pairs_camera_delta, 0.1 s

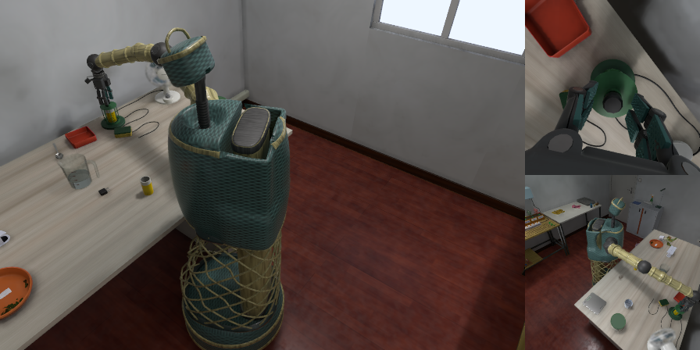R -915 -443 2327, 0 76 65, 12 -65 75, 58. Base. Camera 1350, 0 -76 -65

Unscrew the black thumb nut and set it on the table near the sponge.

position x=+0 y=+3 z=+4 grip=-39 | base forward=+0 left=+0 turn_left=+0.0
